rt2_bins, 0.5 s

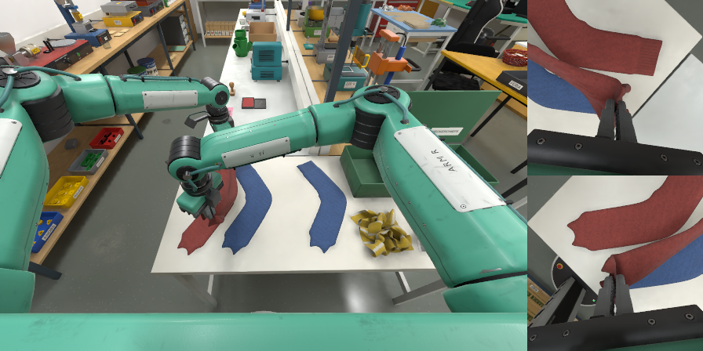R 424 150 144, 0 0 -100, 89 -45 0, 4. L 698 144 143, 0 0 -100, 90 44 0, 4. Base. Head 0 49. Camera 135 1 633, 66 0 -75, 0 -100 0

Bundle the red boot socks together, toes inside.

0 128 132 107 128 128 128 241 129 133 107 128 128 128 241 128 128 128 128 128
